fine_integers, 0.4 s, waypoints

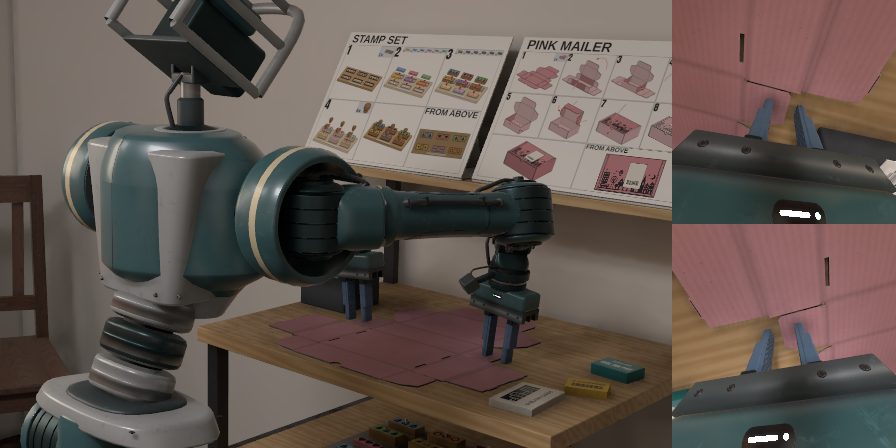R 563 -155 15, 0 11 -99, 0 99 11, 30. L 562 174 15, 1 -11 -99, -1 99 -11, 31. Base. Camera -906 -1229 567, 69 70 -18, 71 -70 2
56343,-15540,1475,-18,31354,1755,3029,56175,17432,1476,-106,31310,-1711,3057,0,0,0

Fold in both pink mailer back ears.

56338,-13999,1569,-17,31373,1789,3041,56099,16023,1581,-111,31337,-1741,3051,10,0,0
